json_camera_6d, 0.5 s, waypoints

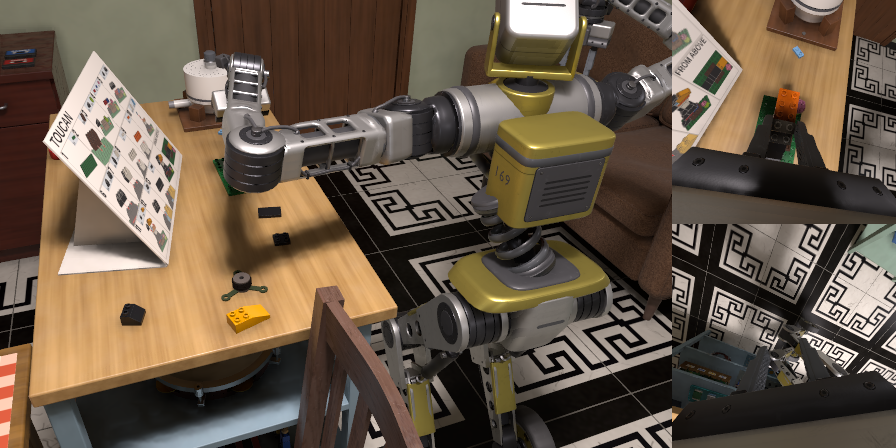R 551 -350 1361, -2 82 57, 85 32 -42, 42. L -217 -211 1287, -23 37 90, 93 -20 32, 31. Base. Camera 1509, 2 -82 -57
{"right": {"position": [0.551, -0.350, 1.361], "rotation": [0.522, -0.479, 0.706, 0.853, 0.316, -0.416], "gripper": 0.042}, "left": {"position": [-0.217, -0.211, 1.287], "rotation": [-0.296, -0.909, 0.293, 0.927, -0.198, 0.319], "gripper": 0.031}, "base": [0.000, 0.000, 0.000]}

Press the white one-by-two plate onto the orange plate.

{"right": {"position": [0.552, -0.351, 1.362], "rotation": [0.522, -0.479, 0.706, 0.853, 0.316, -0.416], "gripper": 0.042}, "left": {"position": [-0.217, -0.212, 1.286], "rotation": [-0.295, -0.910, 0.292, 0.927, -0.198, 0.319], "gripper": 0.042}, "base": [0.000, 0.000, 0.000]}
